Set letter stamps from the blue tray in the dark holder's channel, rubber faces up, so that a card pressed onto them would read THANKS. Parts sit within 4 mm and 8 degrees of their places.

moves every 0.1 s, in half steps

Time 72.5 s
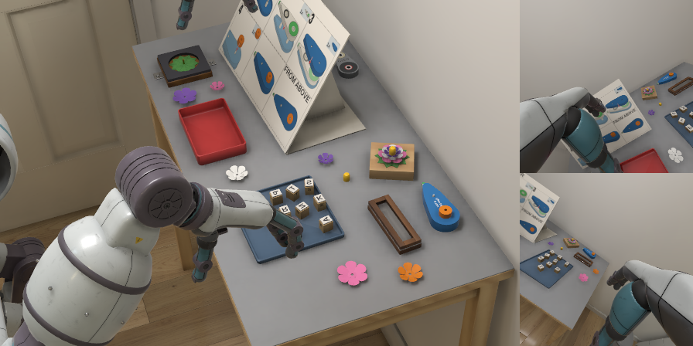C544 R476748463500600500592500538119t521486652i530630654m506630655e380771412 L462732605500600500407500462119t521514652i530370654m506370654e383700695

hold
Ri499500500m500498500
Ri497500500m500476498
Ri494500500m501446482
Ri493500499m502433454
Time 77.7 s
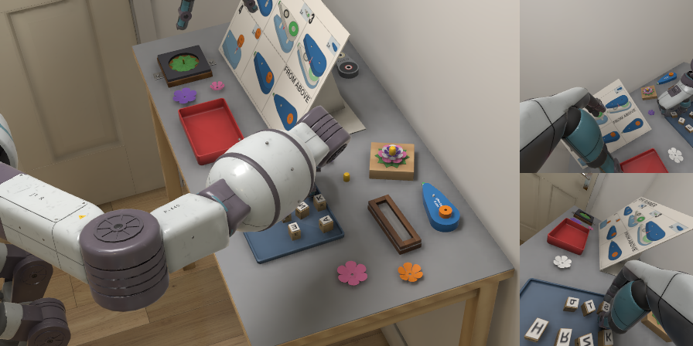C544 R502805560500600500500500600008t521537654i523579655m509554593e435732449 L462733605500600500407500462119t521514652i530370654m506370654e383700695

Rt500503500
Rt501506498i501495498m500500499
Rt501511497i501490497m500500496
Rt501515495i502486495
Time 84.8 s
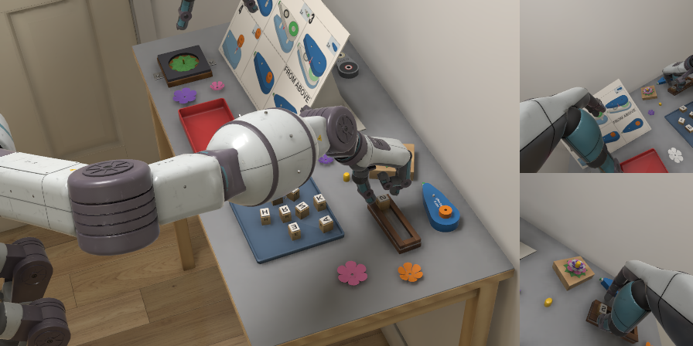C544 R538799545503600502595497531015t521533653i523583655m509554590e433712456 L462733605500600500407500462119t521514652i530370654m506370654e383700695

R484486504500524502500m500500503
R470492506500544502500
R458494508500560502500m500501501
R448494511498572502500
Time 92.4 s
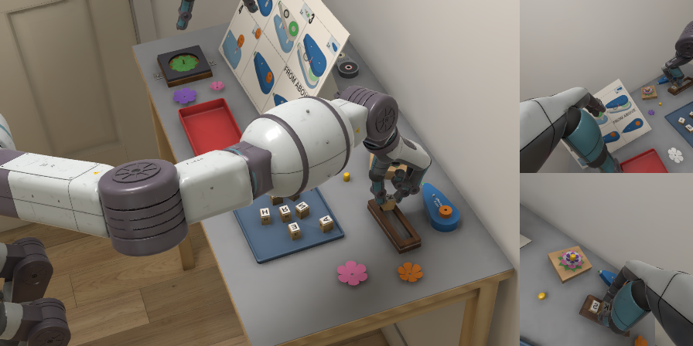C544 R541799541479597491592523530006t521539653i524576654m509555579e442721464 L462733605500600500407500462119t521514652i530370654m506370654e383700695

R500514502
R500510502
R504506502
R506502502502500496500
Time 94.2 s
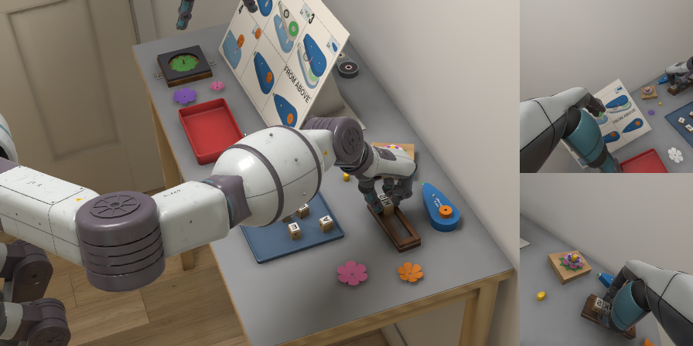C544 R540803541502600501595498531006t522539653i524576655m509556578e435725452 L462732605500600500407500462119t521514652i530370654m506370654e383700695

Rt500499500
hold
Rt500499500i500501500
hold
Rt501498500i500503500
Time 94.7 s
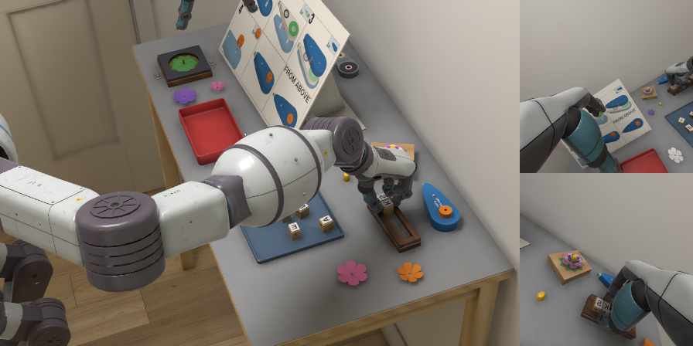C544 R540803541502600501595498531010t522537653i524578655m509556578e435725452 L462732605500600500407500462119t521514652i530370654m506370654e383700695

hold
Ri500503500
Rt500501500
R500498500i500503501
R500490500i499501500m500499503
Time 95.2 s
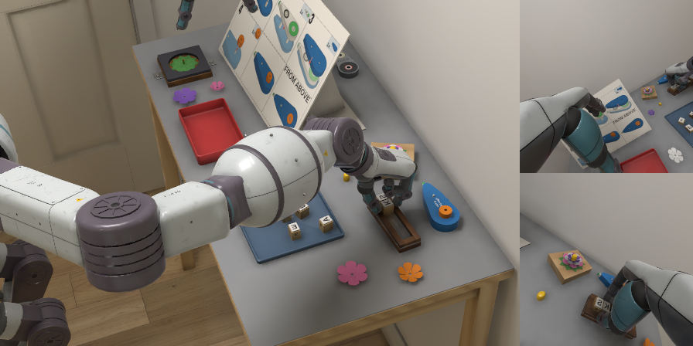C544 R540803541502600501595498531012t522536653i524581655m509556578e435725452 L462733605500600500407500462119t521514652i530370654m506370654e383700695

R500480500t499500500m500499506
R500470500t499499500m500498509
R494470500500506500500m500499509
R480480502500516500500m500498505
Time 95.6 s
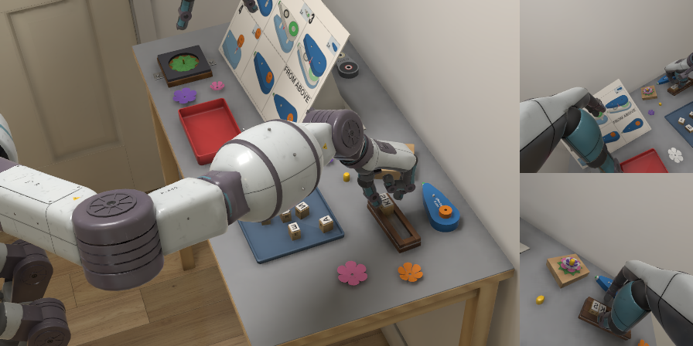C544 R539798541502600501595498530011t522536653i523581655m509554587e434723451 L462732605500600500407500462119t521514652i530370654m506370654e383700695

R458492504500534502500m500500504e490490492
R436492505500552502500m499500503e492486496
R420492507500568502500e496476506
R408494507498576500500m500501502e504470520
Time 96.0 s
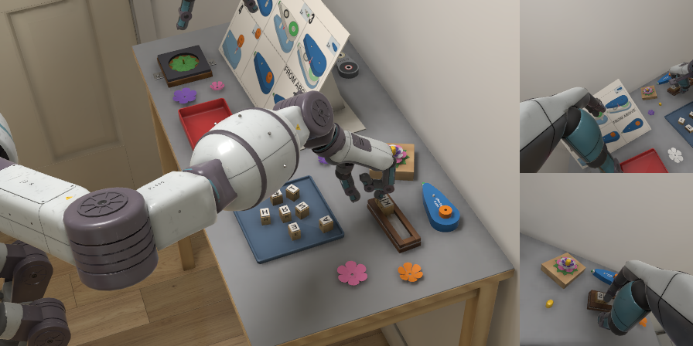C544 R528796542501600501600499496011t521536653i523582655m508553592e432720450 L462732605500600500407500462119t521514652i530370654m506370654e383700695

R404500509498582502500
R404502507498582504500m500501501
R410504507498578504500
R418512505498568504500
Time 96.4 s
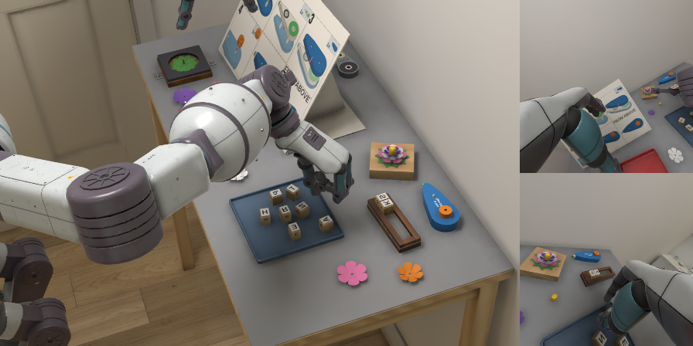C544 R508796543502600502582500443012t521536653i523582655m509554593e434714457 L462732605500600500407500462119t521514652i530370654m506370654e383700695

R434514505496556504500
R452512503496540504500
R470506502498526504500
R486504502
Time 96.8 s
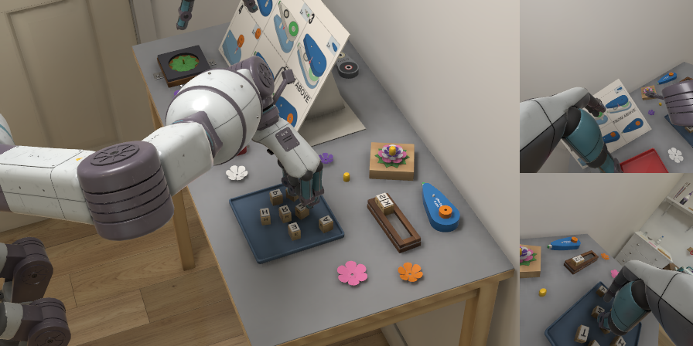C544 R497798543501600501561500421012t521536653i523582655m508554593e438711463 L462733605500600500407500462119t521514652i530370654m506370654e383700695

R494502500498506502500e506504506
R498500500498502502500
hold
hold
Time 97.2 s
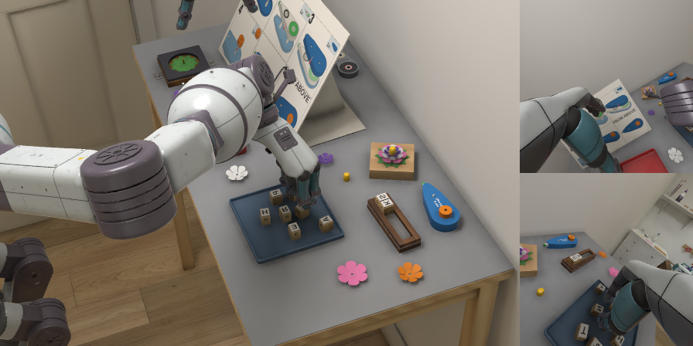C544 R497798543500600500559500419012t521536653i523582655m508554593e438711464 L462733605500600500407500462119t521514652i530370654m506370654e383700695

hold
hold
R506508500
R510516502
R508524502
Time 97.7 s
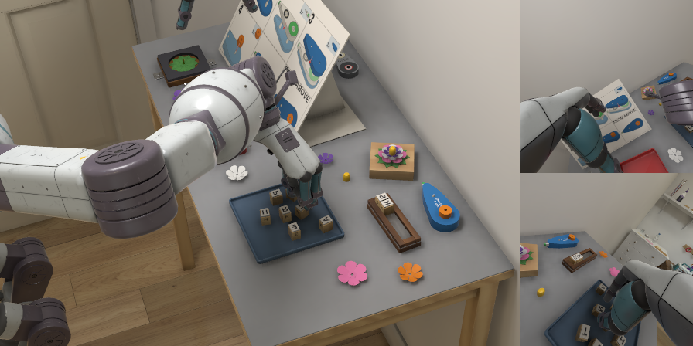C544 R498800544500600500559500419012t521536653i523582655m508554593e439712465 L462732605500600500407500462119t521514652i530370654m506370654e383700695

R504526502
R500524500
R500518498
R500512498
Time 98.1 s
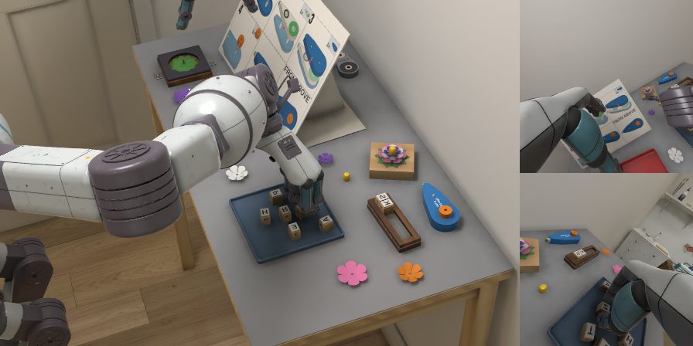C544 R498805544500600500559500419012t521536653i523582655m508554593e440713466 L462733605500600500407500462119t521514652i530370654m506370654e383700695

R500506500
hold
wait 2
Rt500503500i500497500
Rt500504500i500495500
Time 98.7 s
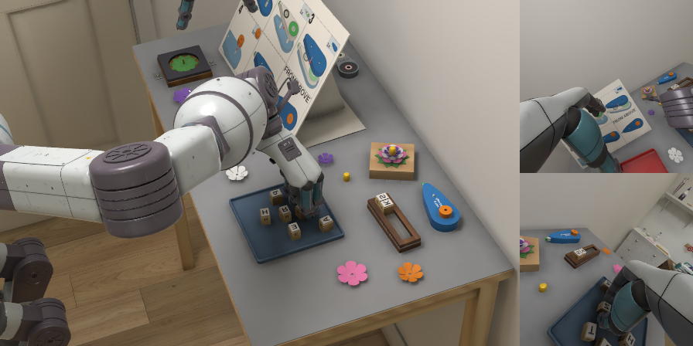C544 R498806544500600500559500419011t521536653i523581655m508554593e440713466 L462732605500600500407500462119t521514652i530370654m506370654e383700695

R500502500t500504500
Rt500504500i501495500
Rt500503500i501495500
Rt500499500i500499500
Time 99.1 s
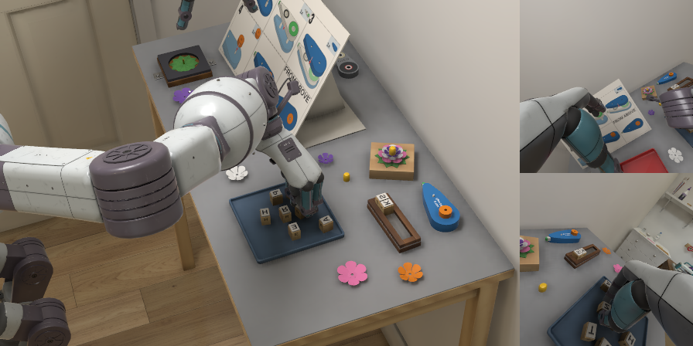C544 R498806544500600500559500419005t522540653i524576655m508554593e440713466 L462733605500600500407500462119t521514652i530370654m506370654e383700695

Rt500504499i500495499m500500499
R500500500t501510497i501491497m500499496
Rt501514496i502487496
Rm500500496
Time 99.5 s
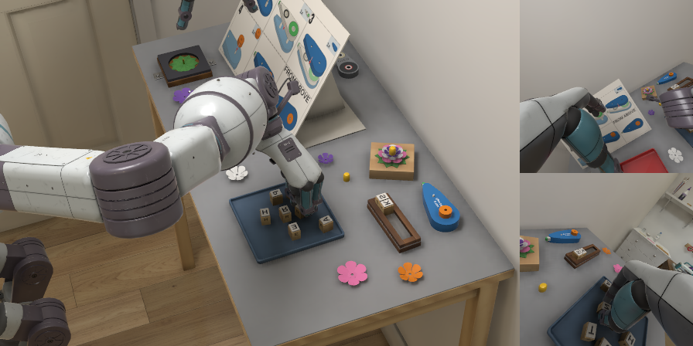C544 R498806544500600500559500419002t521541653i524574655m508554590e440713466 L462733605500600500407500462119t521514652i530370654m506370654e383700695

R500496500t501514496i502487496m500500496
R500490500m500500496
R500482500m500500496
R500474500t502513496m500500496
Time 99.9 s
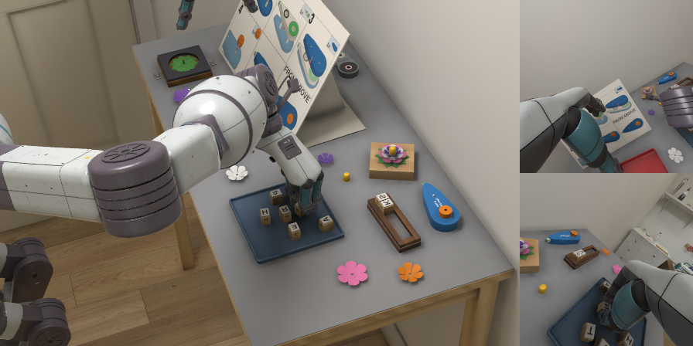C544 R498804544500600500559500419002t521541653i524574655m509554585e440713466 L462733605500600500407500462119t521514652i530370654m506370654e383700695

R500468500
R500466500m500500496
R508474502
R522488506
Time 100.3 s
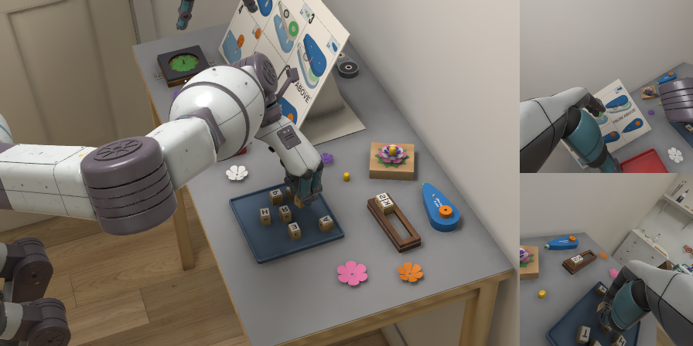C544 R499798544500600500559500419002t521542653i524574655m509554581e438710465 L461732605500600500407500462119t521514652i530370654m506370654e383700695

R526498508m500501498
R518502506
R508508504
R502520502e508514502
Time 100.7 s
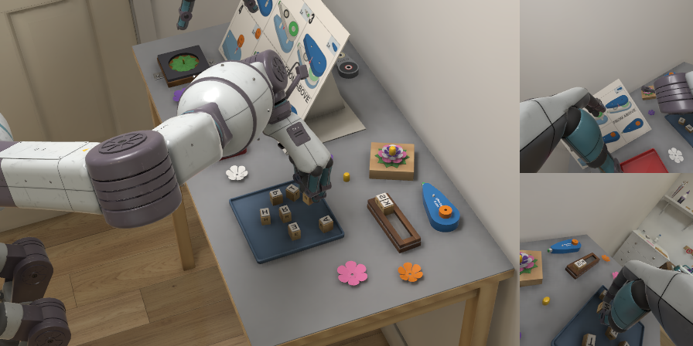C544 R503798545500600500559500419003t521542653i524574655m509555579e440710468 L462733605500600500407500462119t521514652i530370654m506370654e383700695

R498530500
R500532500
R500528500
R500520500
